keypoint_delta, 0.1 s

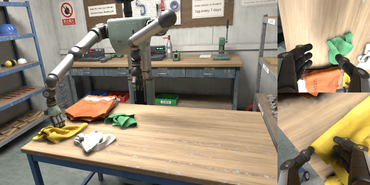R -584 627 1245, 2 100 -2, 75 -3 -66, 45, tips 0 -33 145, 23 31 147, 0 30 146, -23 29 145. L -50 456 1386, -6 98 -17, -29 -18 -94, 56, tips 0 38 145, 23 -35 147, 0 -36 147, -23 -36 147. Base. Camera 1449, -3 33 94, 100 8 0

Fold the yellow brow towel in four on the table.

R501505501496500508502502501t500500500i500500500m500501500r500502501 L499500499499499496502501505t500500500i500500500m500500500r500500500 B500500500
